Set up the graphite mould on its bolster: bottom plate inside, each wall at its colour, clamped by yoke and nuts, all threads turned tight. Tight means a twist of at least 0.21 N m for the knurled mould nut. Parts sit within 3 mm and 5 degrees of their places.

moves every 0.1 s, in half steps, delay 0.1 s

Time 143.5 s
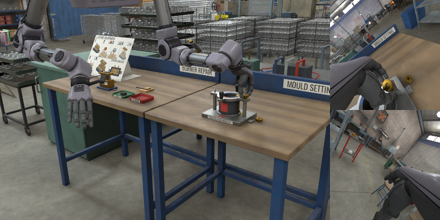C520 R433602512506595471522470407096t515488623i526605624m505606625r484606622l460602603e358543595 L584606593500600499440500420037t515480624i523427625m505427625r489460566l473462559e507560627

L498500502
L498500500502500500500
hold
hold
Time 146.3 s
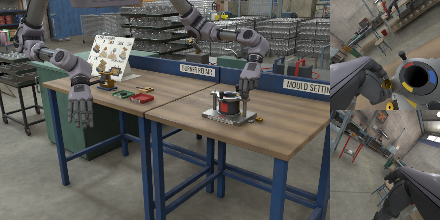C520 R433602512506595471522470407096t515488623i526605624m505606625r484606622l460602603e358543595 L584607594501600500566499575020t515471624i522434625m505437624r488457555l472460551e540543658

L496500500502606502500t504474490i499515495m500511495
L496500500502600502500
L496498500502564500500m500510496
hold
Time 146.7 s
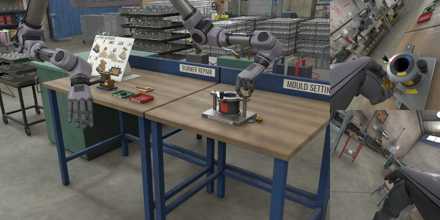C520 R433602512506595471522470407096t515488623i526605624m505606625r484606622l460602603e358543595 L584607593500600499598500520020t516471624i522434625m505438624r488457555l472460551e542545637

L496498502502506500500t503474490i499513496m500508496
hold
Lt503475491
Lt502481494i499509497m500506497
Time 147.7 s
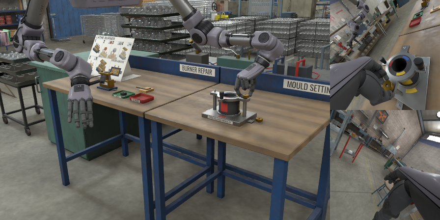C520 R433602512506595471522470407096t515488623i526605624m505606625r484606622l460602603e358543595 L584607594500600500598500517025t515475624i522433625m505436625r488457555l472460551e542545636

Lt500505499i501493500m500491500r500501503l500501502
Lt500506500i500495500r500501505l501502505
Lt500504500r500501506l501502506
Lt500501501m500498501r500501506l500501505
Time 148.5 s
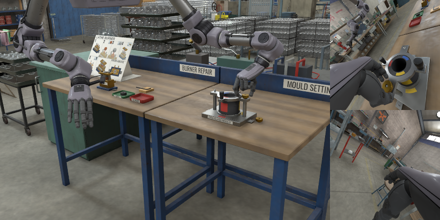C520 R433602512506595471522470407096t515488623i526605624m505606625r484606622l460602603e358543595 L584607594500600500598500518038t515480625i523427625m505427625r489460565l473462559e542545636

L500480500498498498500
L500458502496494496500
L502438502494486496500
L508430500494476496500
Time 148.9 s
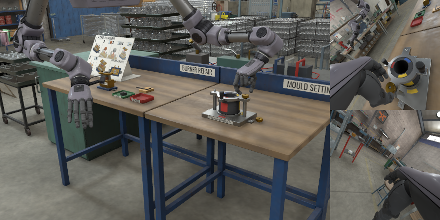C520 R433602512506596471522470407096t515488623i526605624m505606625r484606622l460602603e358543595 L584599594502600498597498522037t515479624i523427625m505427625r489460566l473462559e543544643

L518448495498458500500
L528474493500442502500
L532504491500434504500
L534522491500432502500
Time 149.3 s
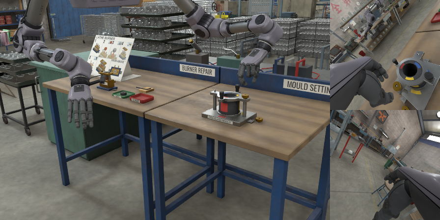C520 R433602512506596471522470407096t515488623i526605624m505606625r484606622l460602603e358543595 L589593593503600499583498556037t515479624i523427625m505427625r489460566l473462559e547539653

L532540491500432502500
L534554491500432502500
L534568493500434502500
L530576493500438502500
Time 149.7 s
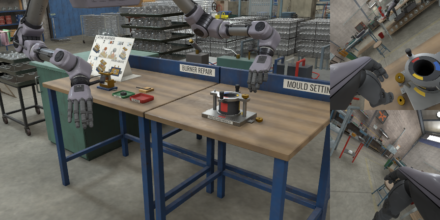C520 R433602512506596471522470407096t515488623i526605624m505606625r484606622l460602603e358543595 L596603591501600500548499588037t515479624i523427625m505427625r489460566l473462559e545540655

L522574495500452500500
L518568497500464500500
L512552498500478500500
L506534498500488498500
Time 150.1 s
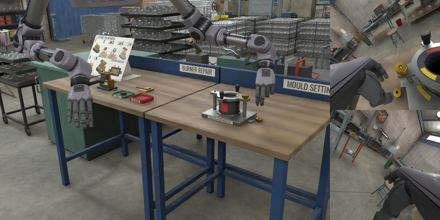C520 R433602512506595471522470407096t515488623i526605624m505606625r484606622l460602603e358543595 L599616590499600501522500597037t515479624i523427625m505427625r489460566l473462559e541544651

L502518498
L500510500
hold
L500502500
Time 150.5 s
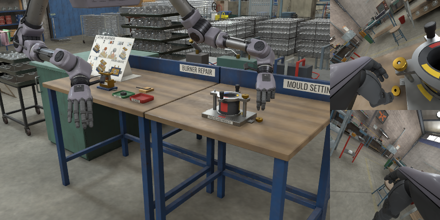C520 R433602512506596471522470407096t515488623i526605624m505606625r484606622l460602603e358543595 L600619590501600501521499598037t515479624i523427625m505427625r489460566l473462559e541544650

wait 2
L500524500t500502500i500498500m500498500
L500546500498500502500t500504500i500496500m500496500
L498558498t500504500
L500554500
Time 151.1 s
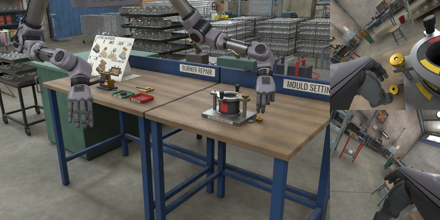C520 R433602512506595471522470407096t515488623i526605624m505606625r484606622l460602603e358543595 L599625590499600500521500598042t515482624i523424625m505424626r489460566l473462559e541545644

L500542500
L500530500
L500518500
hold
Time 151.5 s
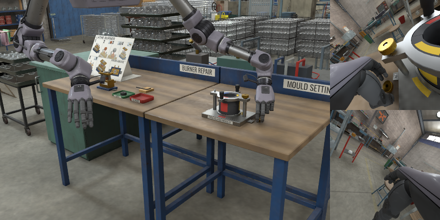C520 R433602512506595471522470407096t515488623i526605624m505606625r484606622l460602603e358543595 L599633590499600500521501598045t515483624i523423625m505423626r489460566l473462559e543545638

L500504500
hold
hold
hold
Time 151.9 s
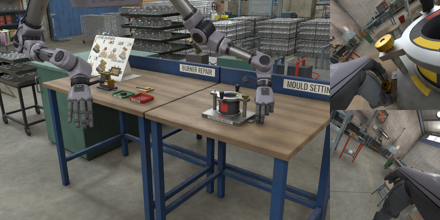C520 R433602512506596471522470407096t515488623i526605624m505606625r484606622l460602603e358543595 L599634590500600500521500598045t515483624i523423625m505423626r489460566l473462559e543545637

Lt500497500i500501500m500502500
Lt500494500i500505500m500506500
Lt500490500i499508500m500509500
Lt500490500i499510500m500511500
Lt500496500i500504500m500506500
Lt500496500i500504500m500504500
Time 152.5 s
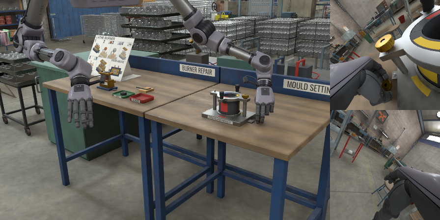C520 R433602512506595471522470407096t515488623i526605624m505606625r484606622l460602603e358543595 L599634590500600500521500598026t515473624i522432625m505433626r489460566l473462559e543545637

Lt501495498m500503498
Lt501484495i499507498m500508496r500500497l500500498
L500498502t502482494i499508497m500509496
L502488500t502481494i499509497m500509496r500500497l500500497
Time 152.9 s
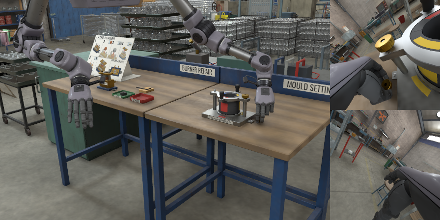C520 R433602512506595471522470407096t515488623i526605624m505606625r484606622l460602603e358543595 L599634590500600500521500598022t515471624i522433625m505435625r489460564l473462558e543545637

L502480500t502477492i499512497m500511496r500500497
L500476500t503475491i499513496m500513495l500500498
L498478502r500500497l500500498
Lt504472489i499514495m500514494r500499497l500500498
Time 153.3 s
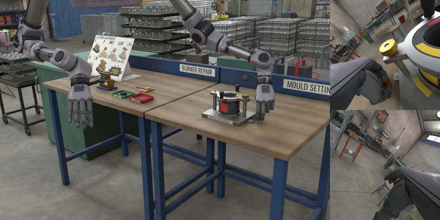C520 R433602512506596471522470407096t515488623i526605624m505606625r484606622l460602603e358543595 L599630590500600500521500598021t515470623i522434625m505436625r489460561l473462556e541545642

L500494500t504470488i499516495m500515494l500499498
Lr500499497l500499498
Lt504473490i499515496m500514495r500499498l500499498
Lt503477492i499512497m500511496r500499498l500499498
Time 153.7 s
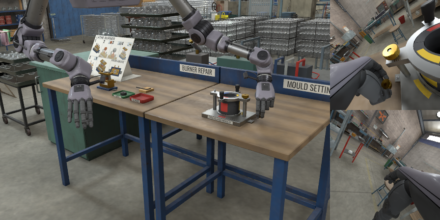C520 R433602512506595471522470407096t515488623i526605624m505606625r484606622l460602603e358543595 L599629590500600500521500598020t515470624i522434625m505436625r488458557l473461553e541545642

R500492500e500492500 L500492500t503480493i499510497m500510496r500499499e498492500
R500478500e500478500 L500478500t502483495i499509498m500508497l500499499e498478500
R500462500e500462500 L502462500t502486496i499507498m500507497e498464502
R500450500e496456498 L502450500t502488497i500506498m500506498e498458508
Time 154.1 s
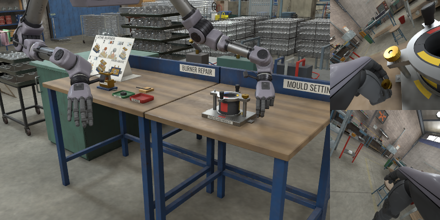C520 R433599512506595471522470407096t515488623i526605624m505606625r484606622l460602603e358539595 L599626590500600500521500598021t515471624i522434625m505436625r488457556l472460551e541541643

R500448500e496456498 L500448500t502489497m500505498e498458510
R500456500e500458500 L498454500e498460506
R500458500e500458500 L500458500t501486496i499507498m500507497e498458502
R500458500e500458500 L502458500t502480494i499510497m500510496e500456500
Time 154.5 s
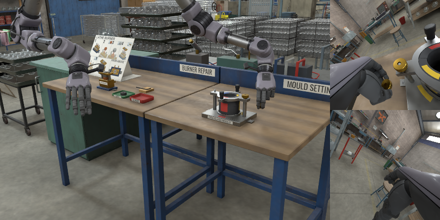C520 R433589512506596471522470407096t515488623i526605624m505606625r484606622l460602603e358530594 L599616590500600500521500598022t515471624i522434625m505436625r488457556l472460551e541533644

R500458500e500458500 L502458500t502478493i499511497e500458500
R500460500e502460500 L500460500t502477493i499512497m500511496e498460500
R500462500e502460500 L500460500e498460500
R500468500e504460502 L500468500t502479493e500460494
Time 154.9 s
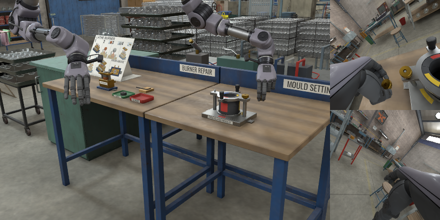C520 R433580512506595471522470407096t515488623i526605624m505606625r484606622l460602603e358522594 L599607590500600500521500598021t515471624i522434625m505436625r488457556l472460551e541524644

R500482500e506470504 L500482500t502481494i499510497m500510496e502468488
Re504486502 Lt502484496i499509498m500508497e500484492
Lt502487496i499507498m500507497
Lt502488497m500506498
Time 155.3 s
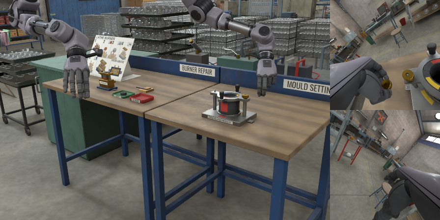C520 R433577512506596471522470407096t515488623i526605624m505606625r484606622l460602603e358518595 L599604590500600500521500598021t515471624i522434625m505436625r488457556l472460551e541520642

Lt502489497i500506498m500505498
Lt501489497
L498494502500492500500
L492486506500482500500t501487497i499507499m500506498
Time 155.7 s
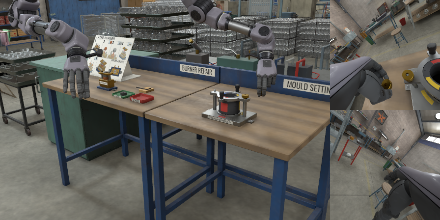C520 R433577512506595471522470407096t515488623i526605624m505606625r484606622l460602603e358518595 L599604590500600500520500598022t515472624i522434625m505436625r488457556l472460551e541520643

L484482513500468500500t501485495i499508498m500507497
L478480515500456500500t502484495
L475482517500446500500t502486496
L473484517500442500500
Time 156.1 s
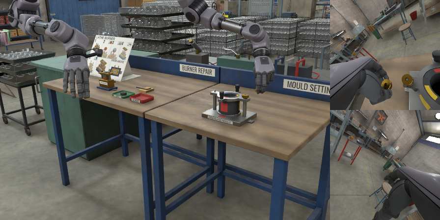C520 R433577512506596471522470407096t515488623i526605624m505606625r484606622l460602603e358518595 L596600592500600500495500600021t515471624i522434625m505436625r488457556l472460551e532523658

L473486517500442500500t502484496
L472488515498444500500i499509498
L473490517498444500500
L473492519500442500500t501485496i499508498m500507498
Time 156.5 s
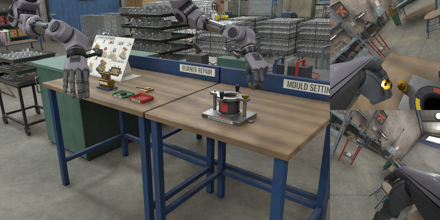C520 R433577512506596471522470407096t515488623i526605624m505606625r484606622l460602603e358518595 L591597596500600500456500590021t515471624i522434625m505436625r488457556l472460551e520524668

L473494517500442500500t501487496i499507498m500506498
L473494517500440498500t501489497i500506498m500505498
L471494519500436500500t501490497m500505498
L471494521500432500500
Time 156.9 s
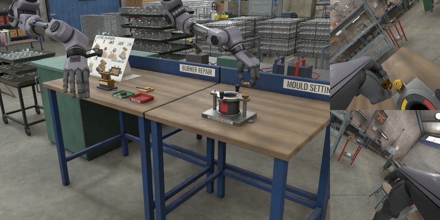C520 R433577512506596471522470407096t515488623i526605624m505606625r484606622l460602603e358518595 L585596600500600500423500564022t515472624i522434625m505436625r488457556l472460551e507528669

L471496521500430500500t502488497
L469498521502430500500t502485496i499508498m500507498
L467498521502428500500t502482495i499509498m500508497
L469498521500430500500
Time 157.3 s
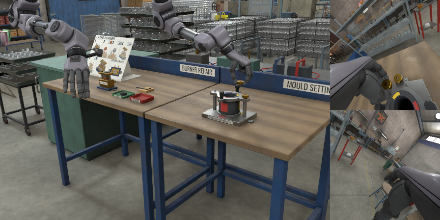C520 R433577512506595471522470407096t515488623i526605624m505606625r484606622l460602603e358518595 L578595604500600500402500520022t515472624i522434625m505436625r488457556l472460551e495531664

L469500523500428500500t502483495
L467502523502428500500t502485496
L467502521502428502500t502486497i499508498m500507498
L469504521502430502500t502487497m500506498
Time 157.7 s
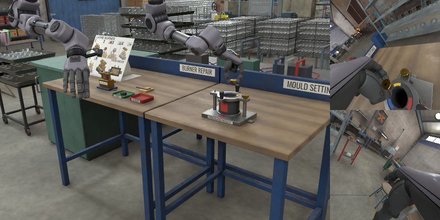C520 R433577512506595471522470407096t515488623i526605624m505606625r484606622l460602603e358518595 L571595609501600499405500470021t515471624i522434625m505436625r488457556l472460551e488534656

L469504521502428502500t502489497i500506498m500505498
L467506521502428502500t501491498i500505499m500504499
L467508521500428500500t501493498i500504499m500503499
L467510521500428502500
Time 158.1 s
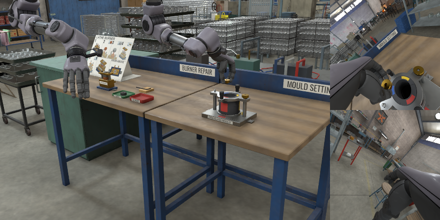C520 R433577512506595471522470407096t515488623i526605624m505606625r484606622l460602603e358518595 L565595613501600499432500427022t515472624i522434625m505436626r488457556l472460551e487535649

L467512521500430502500t501494499m500503499r500500501
L471512519502436502500t501493498l500500501
L475514519502442502500t501490498i500505499m500504499
L478514515500452502500l500501500
